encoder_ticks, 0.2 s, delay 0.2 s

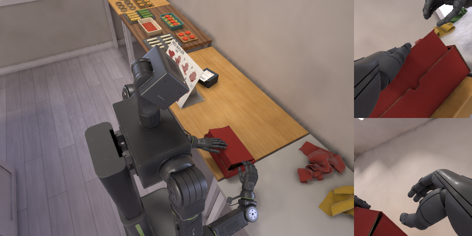R joints -10 19 -1 92 139 -61 -93, 423 -140 980, 36 90 -23, 39 7 92, 30, tips 13 18 104, 18 61 105, 3 61 105, -10 61 103, -23 62 92. L joints -11 29 -46 125 -26 -39 48, 363 14 911, 40 -29 -87, -81 34 -48, 25, tips 46 -87 63, 22 -120 82, 3 -129 85, -15 -122 82, -34 -105 69. Torso joints 829. Base. Camera -70 -413 1884, 30 57 -77, 89 -45 1
1931,2262,2039,3097,3633,1353,988,30,13,18,104,18,61,105,3,61,105,-10,61,103,-23,62,92,1928,2376,1524,3475,1751,1607,2591,25,46,-87,63,22,-120,82,3,-129,85,-15,-122,82,-34,-105,69,829,0,0,2048

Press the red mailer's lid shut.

1931,2262,2039,3097,3633,1353,987,30,13,18,104,18,61,105,3,61,105,-10,61,103,-23,62,92,1949,2383,1516,3495,1796,1565,2576,25,46,-87,63,22,-120,82,4,-129,85,-15,-121,82,-34,-104,70,829,0,0,2048
